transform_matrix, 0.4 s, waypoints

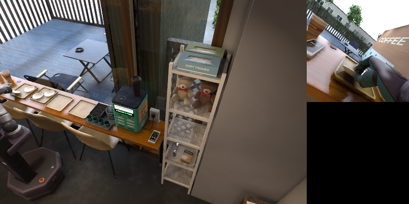R 439 476 67, 51 0 -86, 86 0 51, 0, tips 16 45 122, 24 58 125, 6 58 125, -10 42 57, -22 42 51. Base. Camera -526 -1589 1474, 68 27 -68, 37 -93 0
matrix: 0.003 0.858 0.513 0.439 1.000 -0.002 -0.003 0.476 -0.002 0.513 -0.858 0.067; gripper: 0.000; thumb: 0.016 0.045 0.122; index: 0.024 0.058 0.125; middle: 0.006 0.058 0.125; ring: -0.010 0.042 0.057; little: -0.022 0.042 0.051
base: 0.000 0.000 0.000

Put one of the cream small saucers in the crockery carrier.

matrix: 0.004 0.992 0.125 0.441 1.000 -0.003 -0.006 0.463 -0.005 0.125 -0.992 0.132; thumb: 0.018 0.064 0.113; index: 0.021 0.046 0.120; middle: 0.006 0.047 0.119; ring: -0.010 0.042 0.056
base: 0.000 -0.001 0.000
